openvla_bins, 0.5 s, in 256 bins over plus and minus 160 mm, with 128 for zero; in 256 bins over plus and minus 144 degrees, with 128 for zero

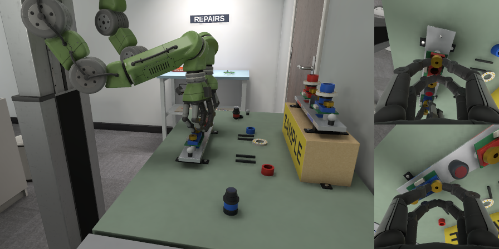R 43 13 825, 11 96 24, 69 -25 68, 16, tips 17 -15 145, 18 16 145, -18 5 141, -18 -4 141. L 67 -38 975, 1 98 21, 100 0 -5, 16, tips 20 16 145, 18 -16 146, -18 -5 141, -18 5 141. Base. Camera 366, -2 -95 -33

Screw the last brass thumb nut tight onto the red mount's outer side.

126 129 127 128 137 131 2 128 128 128 128 128 128 128 128 128 128 128 128 125 128 129 128 137 131 2 128 128 128 128 128 128 128 128 128 128 128 128 128 128 128
